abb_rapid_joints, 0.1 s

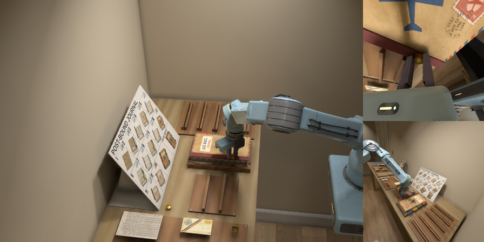R joints -31 59 -60 110 48 64 150, 541 -71 65, 0 0 -100, -76 -65 0, 19. Torso joints 585. Base. Camera 455 1249 1240, 17 -78 -61, -98 -17 -5
MoveAbsJ [-31.1,59.1,-60.2,109.9,48.2,64.4,149.6], vmax, fine, tool0;
g_MoveTo 18.6;
Set_torso [585.0];
Set_base [0.0,0.0,0.0];

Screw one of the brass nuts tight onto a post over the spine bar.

MoveAbsJ [-31.0,59.2,-60.2,109.9,48.3,64.4,149.6], vmax, fine, tool0;
g_MoveTo 29.9;
Set_base [0.0,0.1,0.0];
